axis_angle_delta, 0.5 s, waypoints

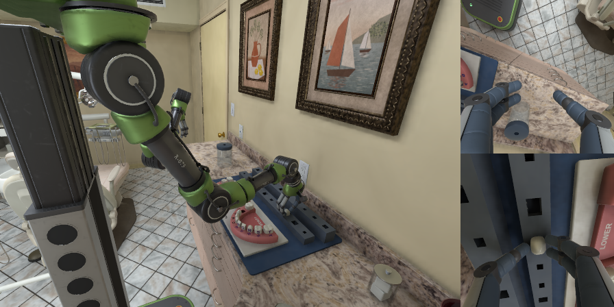R 638 -55 59, -7 8 -99, -100 -1 7, 25, tips 0 -21 146, 12 21 147, -12 21 146. L 303 555 268, 5 9 -99, -31 95 7, 50, tips 0 34 146, 12 -33 146, -12 -33 146. Base. Camera 108 -679 634, 35 86 -37, 93 -38 1

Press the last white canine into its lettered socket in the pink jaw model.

right position: 0.0 0.0 -0.2; rotation: 0.09 -0.99 -0.11 0.1; gripper: 0.4; thumb: 0.0 1.3 -0.4; index: 0.0 -1.0 -0.3; middle: 0.0 -0.9 -0.2
left position: 0.0 0.0 0.0; gripper: 5.0; thumb: 0.0 -0.1 -0.1; index: 0.0 -0.1 0.0; middle: 0.0 0.0 0.0
base: 0.0 0.0 0.0
